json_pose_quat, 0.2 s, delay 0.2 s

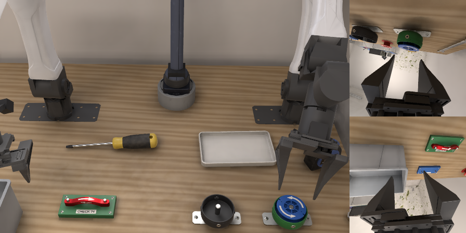R 373 -304 915, 36 14 -92, -28 96 4, 75. L 353 233 879, 77 -27 -58, 31 95 -3, 62. Camera 799 7 1472, -73 -1 -68, -2 100 0
{"right": {"position": [0.373, -0.304, 0.915], "rotation": [0.194, -0.137, 0.970, 0.045], "gripper": 0.075}, "left": {"position": [0.353, 0.233, 0.879], "rotation": [0.450, 0.131, 0.879, -0.084], "gripper": 0.062}}

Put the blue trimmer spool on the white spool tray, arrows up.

{"left": {"position": [0.361, 0.229, 0.863], "rotation": [0.445, 0.142, 0.881, -0.078]}}
